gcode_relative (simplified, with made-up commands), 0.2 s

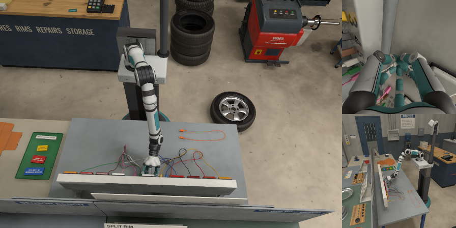R 773 151 999, 84 -11 -53, 35 -64 68, 7, tips 0 -18 146, 7 -8 141, 5 3 140, -5 9 141, -16 3 144. Base. Camera 1194 247 2393, -55 1 -84, -4 100 4

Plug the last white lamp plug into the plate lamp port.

G91 G1 X-1.7 Y0.2 Z3.5 A0.0 B0.0 C0.0 S6.9
M100 (ring) 0.9 1.0 0.1
M100 (base) -0.3 -0.1 0.0
